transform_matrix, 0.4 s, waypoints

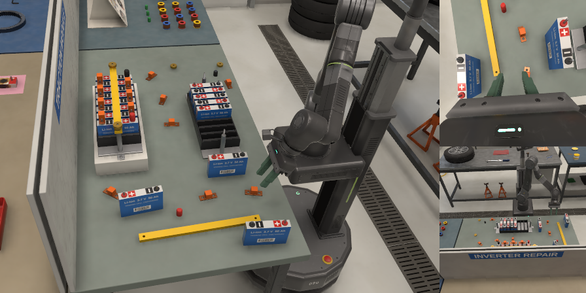R 372 300 117, 44 -1 -90, -6 -100 -2, 40. Base. Camera 765 1121 1067, -21 -70 -68, -97 21 8
matrix: 0.896 -0.058 0.440 0.372 -0.059 -0.998 -0.012 0.300 0.440 -0.016 -0.898 0.117; gripper: 0.040
base: 0.000 0.000 0.000

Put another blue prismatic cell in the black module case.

matrix: 0.995 -0.098 0.001 0.390 -0.098 -0.995 -0.001 0.443 0.001 0.001 -1.000 0.112
